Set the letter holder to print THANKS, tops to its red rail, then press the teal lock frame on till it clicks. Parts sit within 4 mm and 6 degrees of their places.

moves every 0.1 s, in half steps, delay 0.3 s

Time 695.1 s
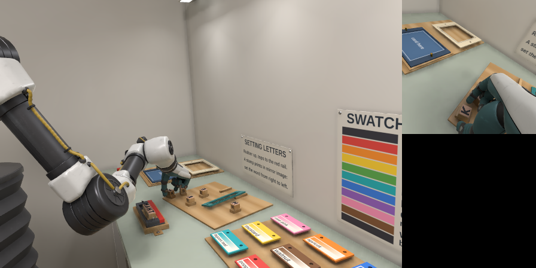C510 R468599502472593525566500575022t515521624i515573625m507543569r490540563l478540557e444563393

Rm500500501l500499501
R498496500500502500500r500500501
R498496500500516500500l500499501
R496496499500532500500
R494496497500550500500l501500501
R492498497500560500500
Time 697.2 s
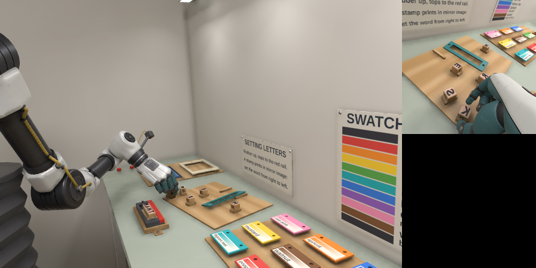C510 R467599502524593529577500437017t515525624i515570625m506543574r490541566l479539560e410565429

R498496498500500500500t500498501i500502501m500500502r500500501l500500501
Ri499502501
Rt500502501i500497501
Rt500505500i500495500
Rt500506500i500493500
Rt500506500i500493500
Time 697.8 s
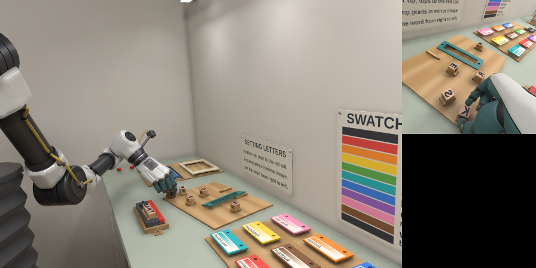C510 R467599502525593528575500434015t515526625i515568626m506543574r490540565l479539559e410564430

Rt500502499i500497499
Rt500506498i501493498m500500498r500500498l500500498
R498484498i501494497m500500497r500500497
R498458498t501509498i501493498l501500497
R499430496500498500500t501508498m500500497r500500497
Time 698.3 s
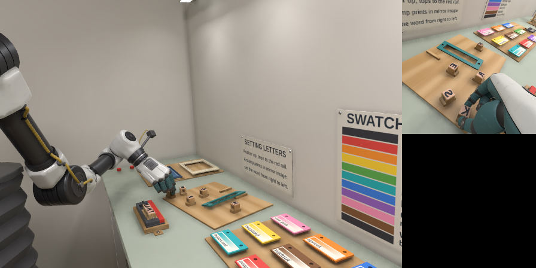C510 R467599502525593528575500434008t515530625i515562626m506544574r490540566l479539559e410564430

R495412491500492500500m500500497r500500497l501500498
R489422478500478500500
R481446463500462498500i501492498m500500497r499501498l500501498
R477476448500448500500
R474490442500442500500
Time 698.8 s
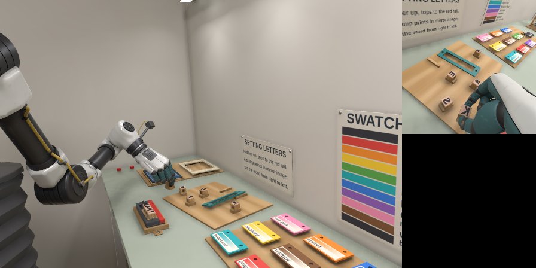C510 R466587501523593529578500437007t515531624i515562626m506544570r491540561l479539556e411564429

R474494440500440500500
R472496440500440498500
R472496442500438498500
R473498444500438500500
R473498446500440500500
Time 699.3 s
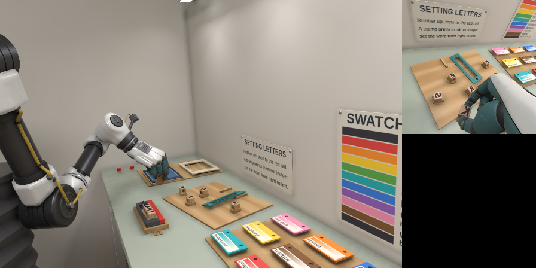C510 R460582489509593536597500476007t515531624i515562626m506544568r490541560l479540554e410572405

R475496448500442500500
R476496454500450500500
R480496467500462500500
R487498480500478502500
hold
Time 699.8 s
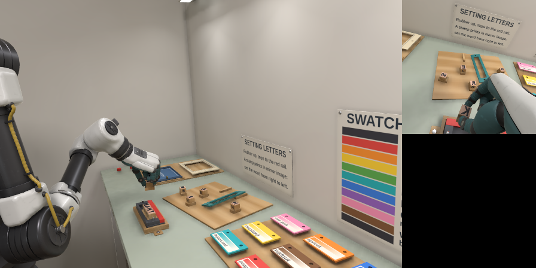C510 R454582476491593536597500525007t515531624i515562626m506544567r490541560l479540554e423570377

R496498501
R497500504500500500500
hold
hold
hold
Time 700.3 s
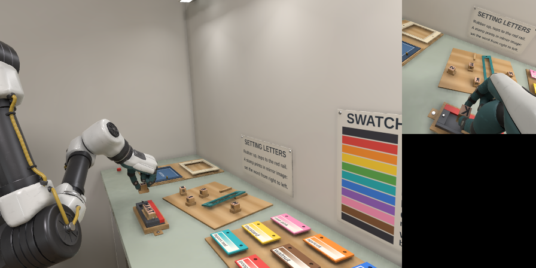C510 R451582472485593535592500539007t515531624i515562626m506544567r490541560l479540554e429567371

hold
hold
R500498502
hold
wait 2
R496514501500498498500
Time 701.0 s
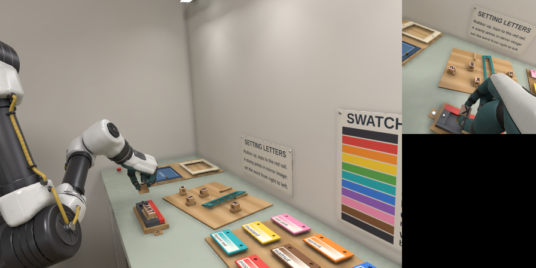C510 R452582472485593535592500539007t515531624i515562626m506544567r490541560l479540554e430567370

R494530503
R494540501500498500500
R496536501
R498530502
R498526502
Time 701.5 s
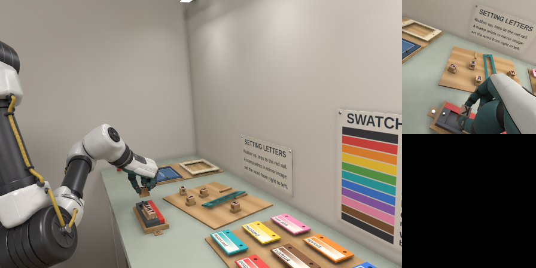C510 R451587472485593535592500540007t515531624i515562626m506544567r490541560l479540554e426568369

R498516502
hold
hold
hold
hold
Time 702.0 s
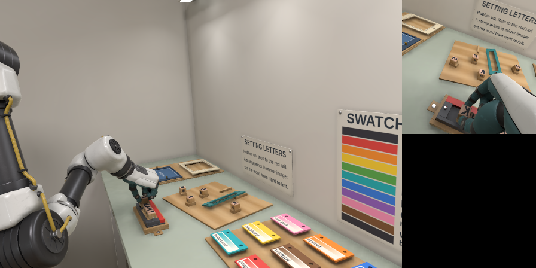C510 R451592472485592535592500540007t515531624i515562626m506544567r490541560l479540554e424568368

hold
R498496502
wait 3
R498500502
R498504502500502498500
R498508500
R498510500
R498510500
R498510502
R498508502
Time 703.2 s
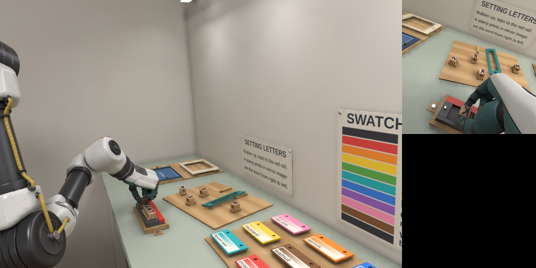C510 R451594472486593535592499539007t515531624i515562626m506544567r490541560l479540554e423568368

R500506500
R500504500
R500502500
R498500500
hold
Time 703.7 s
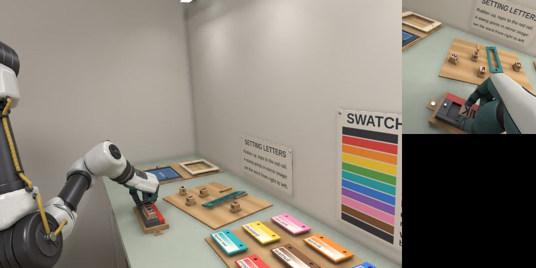C510 R452596472486593535592499539007t515531624i515562626m506544567r490541560l479540554e422568367

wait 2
Rt500504499i500496499
Rt501500500i500499500
Rt500498500i500502500
Rt500496500i500504500
Rt500492500i500509500m500500502r500500502l500500501
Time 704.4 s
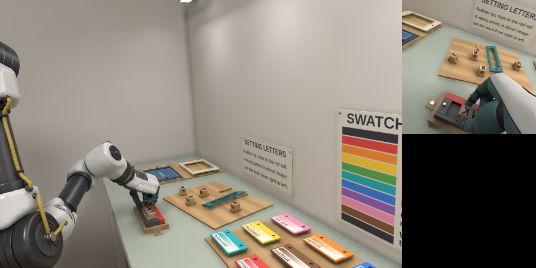C510 R452596472486593535592499539008t515531625i515562626m506544567r490541560l479540554e422568367

Rr500500503l500500502
Rt500496500i500504500m500501503r500500503
Rm500500502r500500503l500500502
Rm500500502
Rm500500502r500500502l500500502
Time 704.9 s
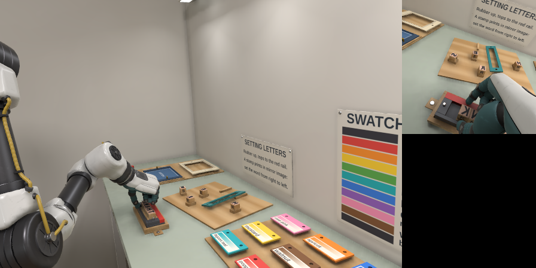C510 R452596472486593535592499539020t515523625i515571626m506545570r490541562l478540556e422568367

Rm500500502r500500502
Rt500501500m500500502
Rl501499501
Rm500500501
R498482502m500499501
R499454504
R514430516502502500500m500500501
R535424537
R560440563500504500500
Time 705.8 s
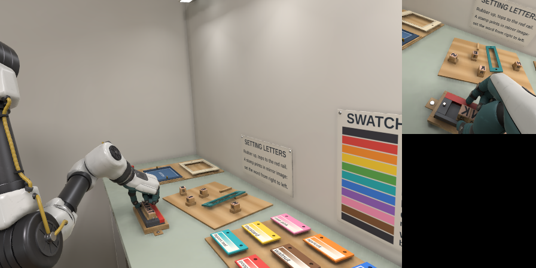C510 R452595472486593535592499539019t515523625i515571626m506543574r490541566l479539559e424568367

R581466586500506502500
R592488595500508502500
R594496596500508500500
R580496582500506500500
R560496563502506500500
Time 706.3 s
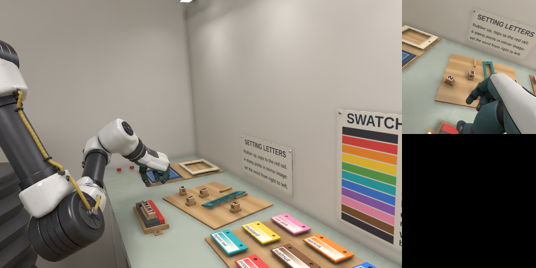C510 R464582484486592536593500536019t515523625i515571626m506544574r490541566l479539559e443563383

R535498537
R514498516
hold
hold
hold
